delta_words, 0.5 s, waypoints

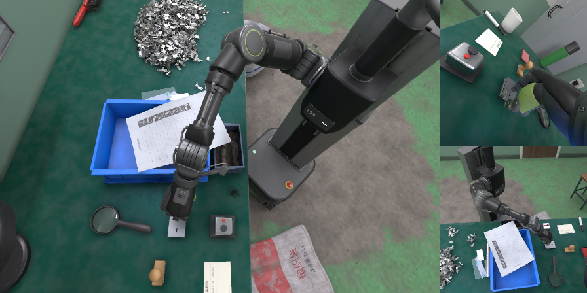R -54 677 90, -9 100 1, -25 -1 -97, 14, tips 16 30 113, 18 71 113, 6 50 70, -12 46 63, -26 43 58. Camera 1501, 7 91 40, 100 -8 0

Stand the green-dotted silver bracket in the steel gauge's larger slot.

R up 1 away 1 tipaway 0 open 1t500500500i500499500m500500500r500500500l500500500
